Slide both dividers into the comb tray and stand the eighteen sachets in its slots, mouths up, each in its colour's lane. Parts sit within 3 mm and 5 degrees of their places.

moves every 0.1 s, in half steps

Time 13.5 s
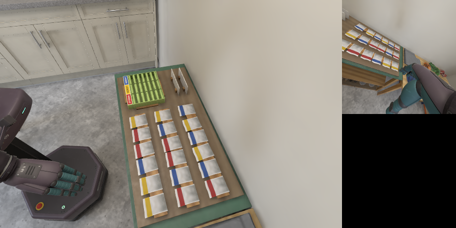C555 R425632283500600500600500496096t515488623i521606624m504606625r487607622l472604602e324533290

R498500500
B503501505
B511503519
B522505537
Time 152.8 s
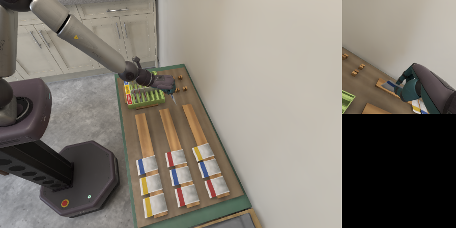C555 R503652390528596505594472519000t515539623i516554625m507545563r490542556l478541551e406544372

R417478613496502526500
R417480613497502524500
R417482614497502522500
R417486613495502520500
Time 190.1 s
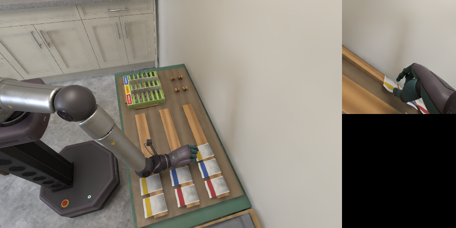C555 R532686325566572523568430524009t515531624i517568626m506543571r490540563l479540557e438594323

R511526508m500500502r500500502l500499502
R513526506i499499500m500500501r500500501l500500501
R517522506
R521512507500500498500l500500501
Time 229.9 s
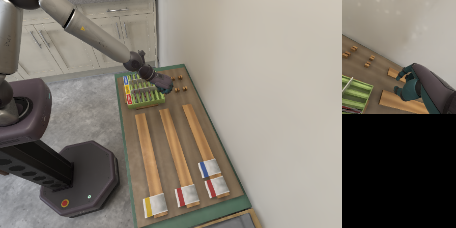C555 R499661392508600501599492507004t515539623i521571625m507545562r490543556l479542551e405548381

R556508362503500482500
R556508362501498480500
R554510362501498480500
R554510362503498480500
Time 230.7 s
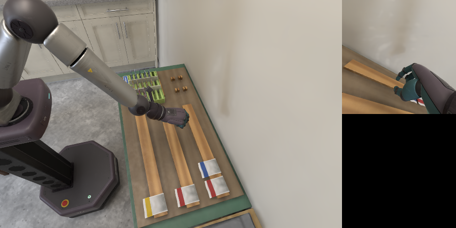C555 R518665349529596503595470509004t515539623i521571625m507545562r490543556l479542551e422553351

R553524366504494472500
R551530366504494470500
R551538368504492468500
R549550370505490466500
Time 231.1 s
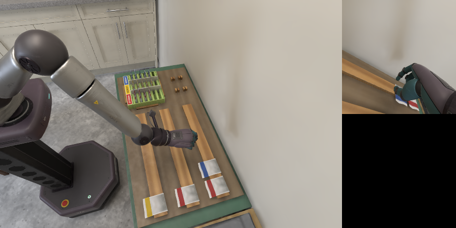C555 R527669328544590506589456512004t515539623i521571625m507545562r490543556l479542551e429563335

R548562376507486463500
R540570389508484461500
R531574407508484461500
R520568432507486465500
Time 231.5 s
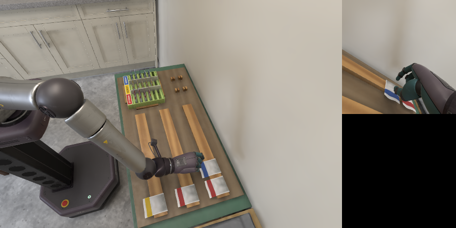C555 R535680311560579514577438517004t515539623i521571625m507545562r490543556l479542551e435583319

R512554457504488472500
R505536477503492482500
R501518490501496490500
hold
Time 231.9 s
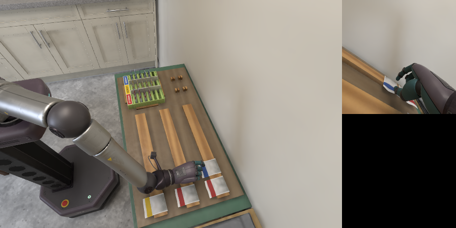C555 R536686307567572518570431519004t515539623i521571625m507545562r490543556l479542551e436597313

hold
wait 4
R497498504
hold
hold
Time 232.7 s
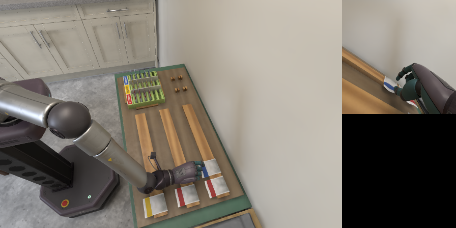C555 R536686307567572518569430518004t515539623i521571625m507545562r490543556l479542551e436598312

hold
hold
R500506502t500488501i495495500m499498512r500497510l501498508
R504514501
R510524503
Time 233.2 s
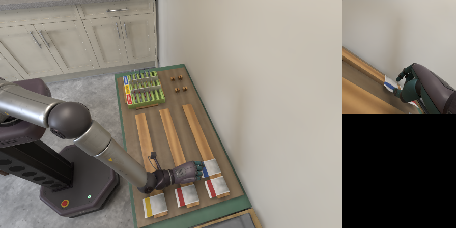C555 R536687307567572518569430518009t515531624i517568626m506543571r490540563l480540556e436599313

R514526504m500500502r500500502l499499503
R515524506i499500500m500501501r500500501l500500502
R519516507i499500500l500500501
R523508507
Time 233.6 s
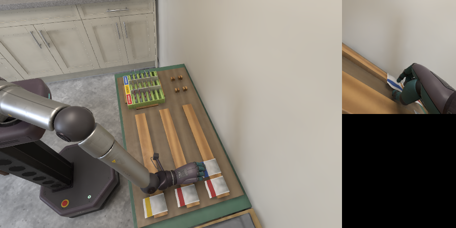C555 R539691308567572518569430519012t515528624i516567626m506543574r490540566l479539559e437604313

R525502508
R517500506
hold
hold
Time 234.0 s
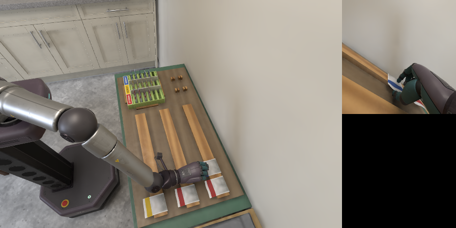C555 R542692309567572518569430519013t515528624i515567626m506544574r490540566l479539560e437607314

hold
R500494502t500504500i500495500
R500488502
R500484500t500504500i500494500
R498482500t499504500i500494500
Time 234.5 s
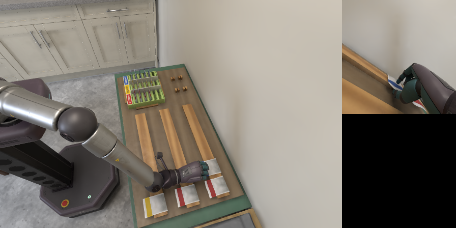C555 R543691309567572518569430518007t516531624i516562626m506544575r490540566l479539560e437606314

R498482500t499504500i500494500
R498482502t500504500i501494500
R500484502t500501500i500497499
R500484502t501504499i501494498m500500499r500501499l500500499
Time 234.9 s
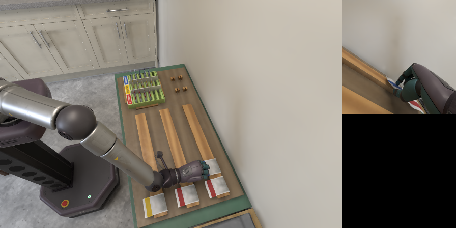C555 R543688309567572518569430518002t515534625i516557626m506544575r490540566l479539560e437604314

R500484500t501508497i502491496m500500497r500500497l500500497
R500484502t501511496i502490496
R501476504m500500497r500500497
R503464508499500504500i501491497m500500497r500500497l501500498
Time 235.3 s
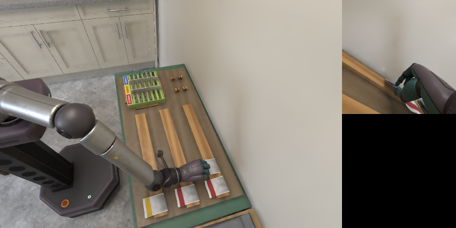C555 R543686309567572518569430518000t516537623i517554625m506544572r490540564l479539557e437602315

R499442522497500508500m500500497r500500497l501501498
R490420539496502514500m500500497r500500497l501501498
R477402561493502521500t501507498m500500497r500500497l500500498
R464394580492502527500
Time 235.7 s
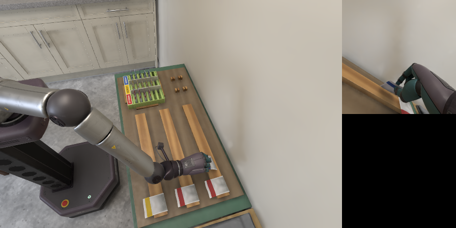C555 R542676314563576517574435519000t515538623i516554625m506544568r491540560l479540554e436589319

R454400598492502531500m500500497r500501497l500500498
R446414611492502531500
R442430623492502529500m500500497l500501498
R440444627494502527500
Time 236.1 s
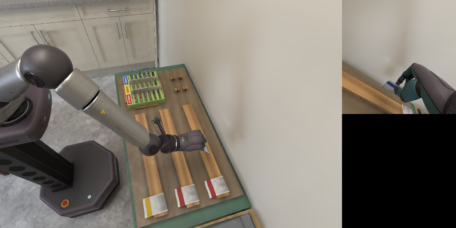C555 R535662330550586512583449521000t515539623i516554625m506544565r491541557l479540552e430566331

R439454631494502527500m500501497r499501499l500501499
R439460633494502525500
R438466635495502523500
R438470637495502523500r500502499l500501499
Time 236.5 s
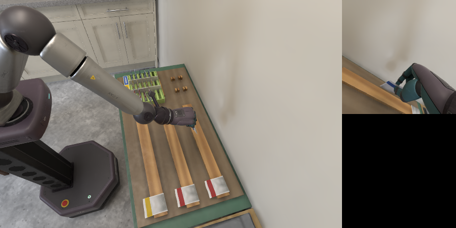C555 R525655351537592509590461521000t515539623i516554625m506545563r490542557l479541551e422553343

R438474637495502523500
R438474637495502522500
R438478637495502522500
R438480637495502520500
